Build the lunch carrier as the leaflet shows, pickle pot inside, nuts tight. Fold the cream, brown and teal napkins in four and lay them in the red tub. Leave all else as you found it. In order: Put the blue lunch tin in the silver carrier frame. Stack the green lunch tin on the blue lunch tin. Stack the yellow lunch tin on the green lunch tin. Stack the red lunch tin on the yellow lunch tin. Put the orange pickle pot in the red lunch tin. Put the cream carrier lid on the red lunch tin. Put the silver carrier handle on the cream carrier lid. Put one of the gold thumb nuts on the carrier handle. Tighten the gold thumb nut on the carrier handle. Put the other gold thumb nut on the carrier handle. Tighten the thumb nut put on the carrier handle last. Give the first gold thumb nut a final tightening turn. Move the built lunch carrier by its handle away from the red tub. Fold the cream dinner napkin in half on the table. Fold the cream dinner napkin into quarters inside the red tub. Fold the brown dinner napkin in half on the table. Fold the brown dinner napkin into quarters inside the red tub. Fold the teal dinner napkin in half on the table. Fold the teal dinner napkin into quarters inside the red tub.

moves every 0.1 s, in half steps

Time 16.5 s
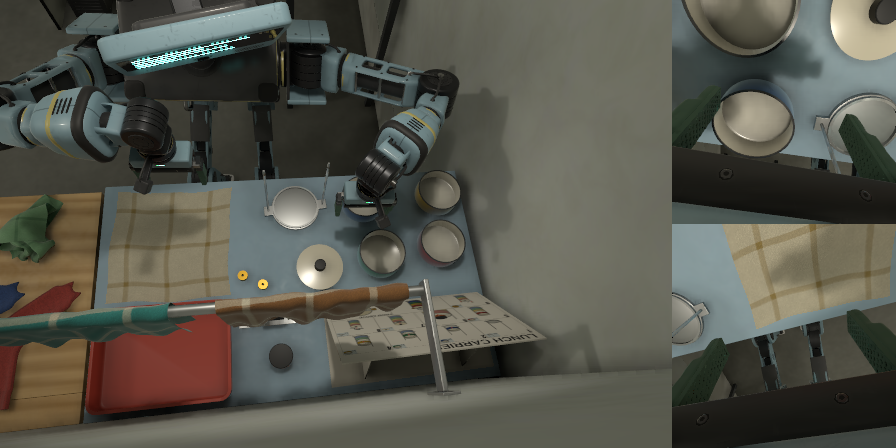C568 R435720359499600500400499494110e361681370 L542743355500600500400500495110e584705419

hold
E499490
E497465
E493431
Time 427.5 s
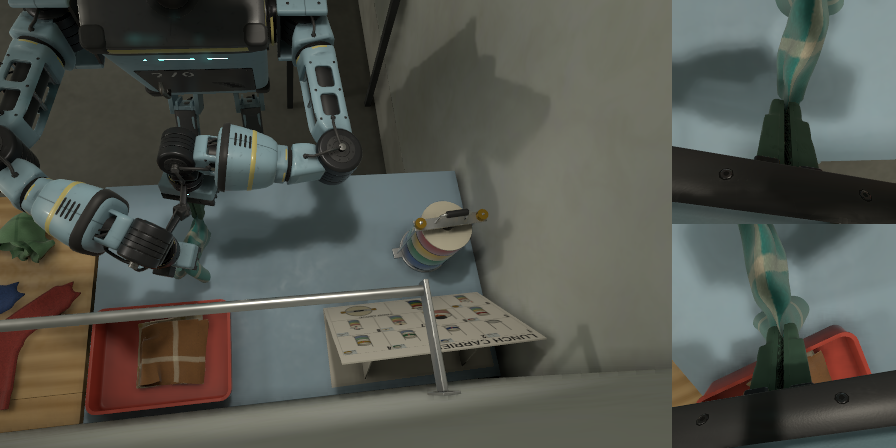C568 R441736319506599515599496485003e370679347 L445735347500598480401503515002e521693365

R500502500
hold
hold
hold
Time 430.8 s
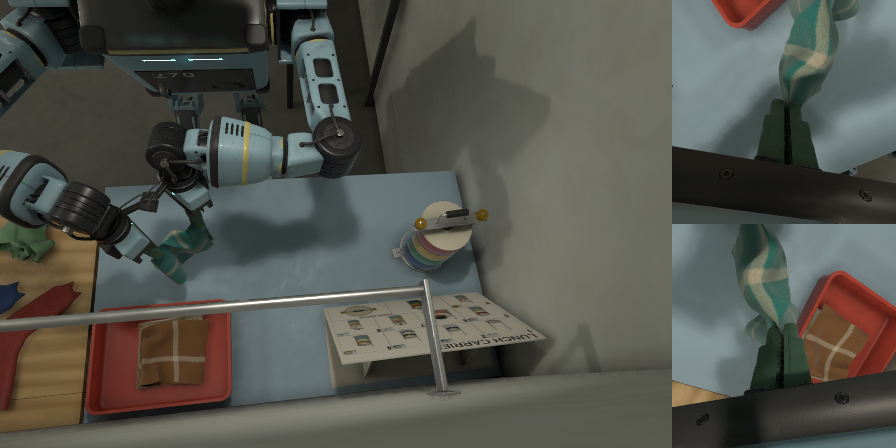C568 R429725319533594492568470433003e342677355 L448724337508594467432529567002e520682364

R480480499496530488500 L502482482494530488500e500474500
R480482497494530488500 L503484480492530488500e504474502
R482484496490528488500 L503484480490528488500
R484488492486526490500 L503484474488526490500
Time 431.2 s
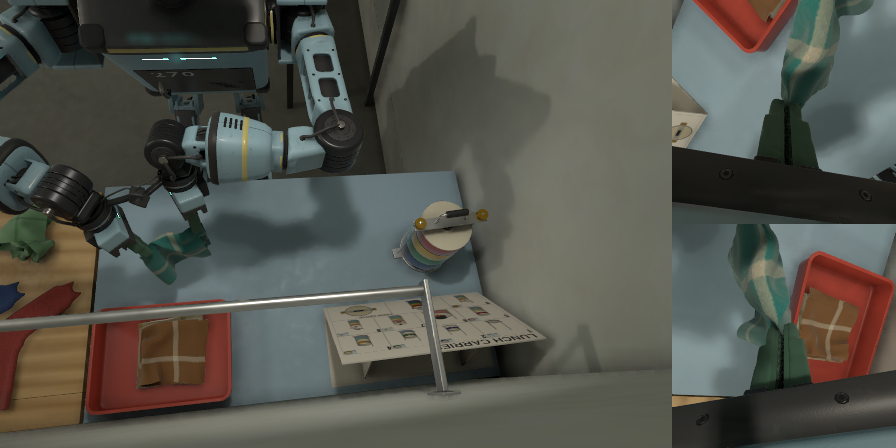C568 R425721319538590479549461422003e334676359 L448721332509591460451539578002e520677364

R486492490484526492500 L501490470484526492500
R488492484482526492500 L499492464480524491500
R490492482478524493500 L499492462478524491500
R490494484478524493500 L499492462476524493500
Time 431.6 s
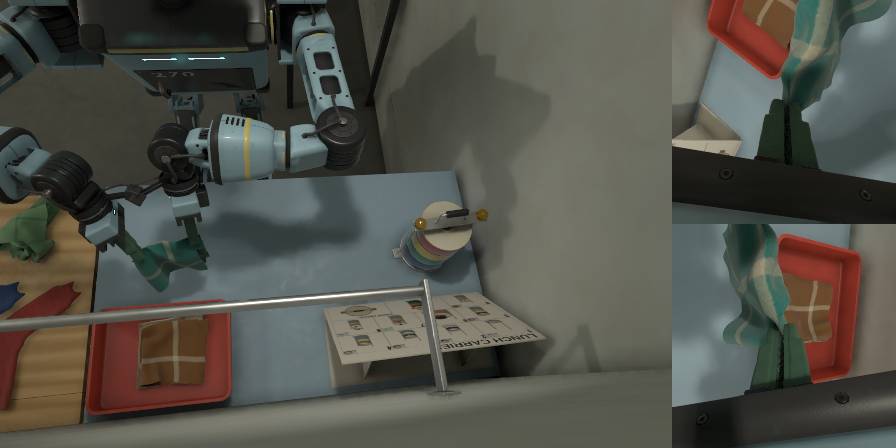C568 R423719315538583459531446422003e330677362 L448719324506583445469554579002e522675365

R490494484478524491500 L499492464476524493500
R490494484476522493500 L497492464478522491500
R490494482476522493500 L497494460478522491500
R493494474476520493500 L499494454476520493500
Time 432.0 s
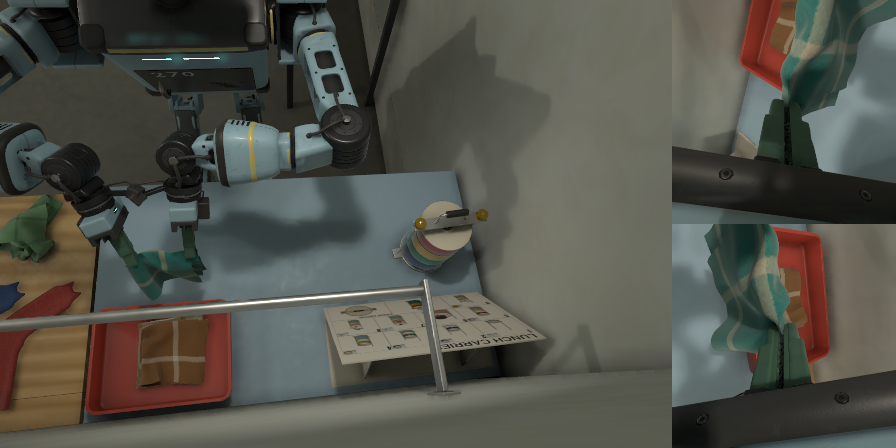C568 R421718311534572439515432428003e328679363 L447717316500573431486568572002e524674365

R495496462474516493500 L503496450474516495500e510500502
R499498450470512493500e506518494 L504498442470510495500e508502502
R502500440468508495500 L504500434468508495500e502508500
R504498432468506497500 L504500428470506497500
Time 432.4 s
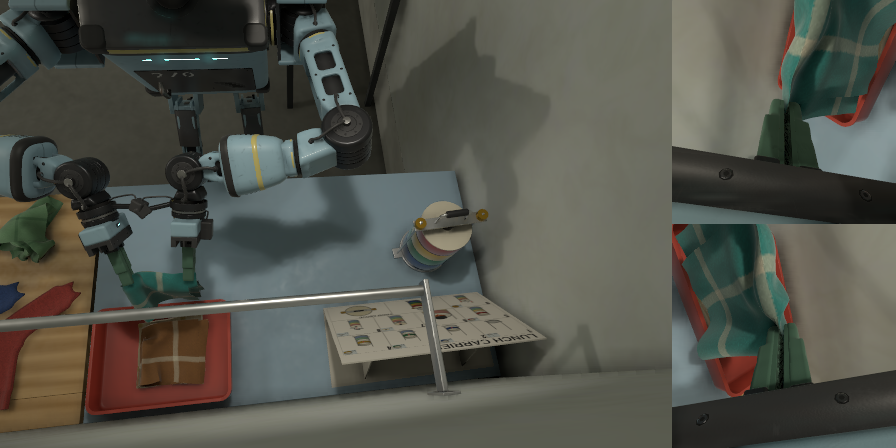C568 R421717300531555422507417444003e329683362 L448717302497556417494583556002e525675366

R504504428472504497500 L506506424472504497500
R504504420474502497500 L506508418474502497500
R506506416478502497500 L506508416478500497500
R504510416486502498500 L506512416486500500500e476518493
